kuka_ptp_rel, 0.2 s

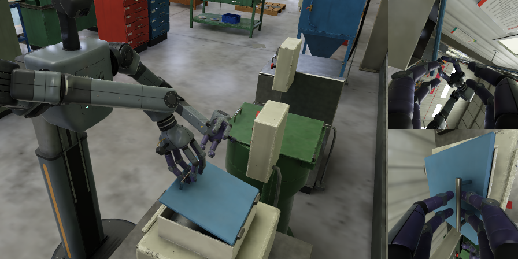R joints -43 137 47 113 -92 56 67, 625 -122 407, 52 -1 -85, -85 0 -52, 3, tips 22 -7 176, 22 16 177, -22 15 177, -22 -9 176. L joints 7 46 -27 101 -27 49 -79, 606 80 403, 29 -94 20, 39 31 87, 62, tips 22 41 176, 22 -40 176, -22 -40 176, -22 40 176. Torso joints 804. Camera 973 -865 1102, -36 76 -54, 89 45 3

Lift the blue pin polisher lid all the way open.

R: PTP_REL {A1 -1.89, A2 1.24, A3 3.32, A4 -8.11, A5 10.07, A6 5.79, A7 -10.05}
R: GRIP(0.0)
R: SET_thumb({thumb_x 0.0, thumb_y 3.3, thumb_z -3.0})
R: SET_index({index_x 0.0, index_y -11.9, index_z -4.5})
R: SET_middle({middle_x 0.0, middle_y -12.0, middle_z -4.5})
R: SET_ring({ring_x 0.0, ring_y 6.9, ring_z -4.9})
L: PTP_REL {A1 3.33, A2 -0.82, A3 -2.12, A4 -1.16, A5 -0.69, A6 -1.78, A7 2.66}
SET_torso({t1 -0.9})
